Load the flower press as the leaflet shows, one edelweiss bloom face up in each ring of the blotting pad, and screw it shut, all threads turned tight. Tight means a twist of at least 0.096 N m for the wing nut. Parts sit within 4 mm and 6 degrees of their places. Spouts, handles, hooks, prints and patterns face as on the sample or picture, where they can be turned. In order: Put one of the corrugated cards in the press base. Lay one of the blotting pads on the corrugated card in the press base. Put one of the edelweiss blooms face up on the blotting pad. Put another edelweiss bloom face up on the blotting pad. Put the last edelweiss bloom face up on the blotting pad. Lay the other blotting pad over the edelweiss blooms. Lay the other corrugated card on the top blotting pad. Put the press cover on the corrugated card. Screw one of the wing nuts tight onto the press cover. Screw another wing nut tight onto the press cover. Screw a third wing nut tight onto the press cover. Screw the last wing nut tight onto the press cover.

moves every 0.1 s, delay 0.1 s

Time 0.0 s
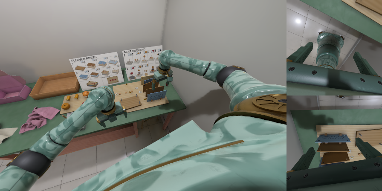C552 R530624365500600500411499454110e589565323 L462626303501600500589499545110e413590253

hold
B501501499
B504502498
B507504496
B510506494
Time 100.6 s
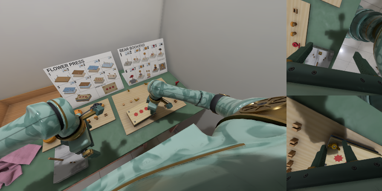C552 R516639325500600500479500402042e586589306 L450604273501600500554500416110e386568244

R500499500500445500500e500500500
R500500500500444500500
R500500500500445499500
R500499500500445499500e499500500
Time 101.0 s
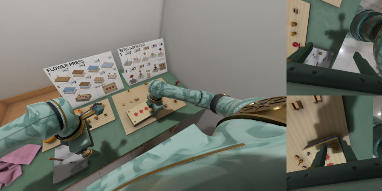C552 R516639326500600500559500419042e586589307 L450604273501600500554500416110e386568244

R500500499500445500500
R500500499500445500500
R500500500500445499500
R500500500500445499500e500500500
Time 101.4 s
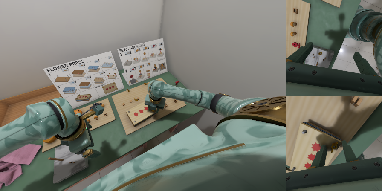C552 R516639326500600501599500490042e586588307 L450604273501600500554500416110e386568244

R500500500500445500500
R500499499499445500500
R500499499500445499500e500500500
R500500500500445499500
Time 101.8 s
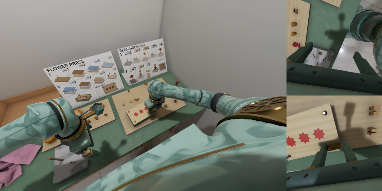C552 R516639326500600500574500567042e586588307 L450604273501600500554500416110e386568244

R500500500499446500500
R500499500499448500500e501500500
R501499500500454500500
R500500499500472500500
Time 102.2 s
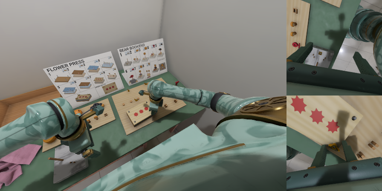C552 R516639326500600500504500600042e586588308 L450604273501600500554500416110e386568243

R500500500500490500500
hold
hold
R500499499500501500468
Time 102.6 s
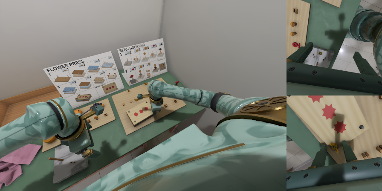C552 R516639326499600500487500599042e586588308 L450604273501600500554500416110e386568243

hold
R500500500
hold
R501500500500501500494
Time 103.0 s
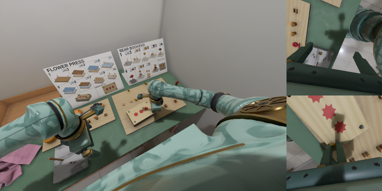C552 R516639326499600500488500599012e586588308 L450604273501600500554500416110e386568244

R501501500501508500494
R500502500501516500494
R500502500500526500500
R500502500500534500500e499503497
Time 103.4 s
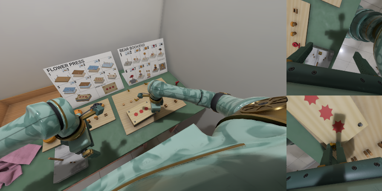C552 R516639326500600500505500600012e586588308 L450604273501600500554500416110e386568244

R500502500500541500500
R500502500501547500500
R500502500501550501500
R500502500500550501500e500504497
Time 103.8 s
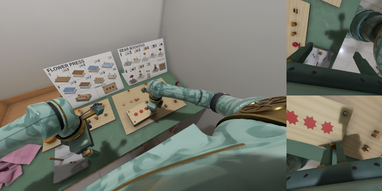C552 R516639326500600500564500577012e586588308 L450604273501600500554500416110e386568244

R500503500501550500500
R500503500501550500500
R500503500501550501500
R500503499501550501500e500504495
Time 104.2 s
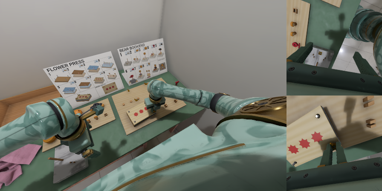C552 R516639326500600500599500513012e586588308 L450604273501600500554500416110e386568244

R500503499501550501500
R500503499501550501500
R500503500501551500500
R499503500501549500500e498504496
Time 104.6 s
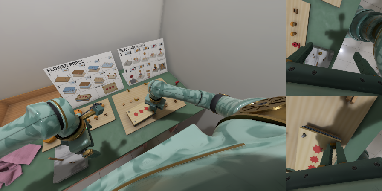C552 R516639326500600500581500442012e586589307 L450604273501600500554500416110e386568244

R499503500501542501500
R499503500501535501500
R499503500501527500500
R499503500501521500500
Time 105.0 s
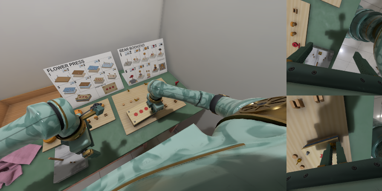C552 R516639326500600500536500407012e586589307 L449604273501600500554500416110e386568244

R499503500501516500500
R499503500501513500500
R499503500501510500500
R499503500501507500500
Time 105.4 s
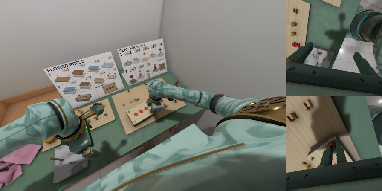C552 R516639326500600499514499401012e586589307 L449604273501600500554500416110e386568244

hold
R500500500500499500500
R500500500500499500500
hold
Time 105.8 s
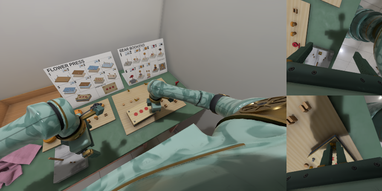C552 R516639326500600499513499401012e586589307 L450604273501600500554500416110e386568243

hold
hold
R500500500500500500514
hold
hold
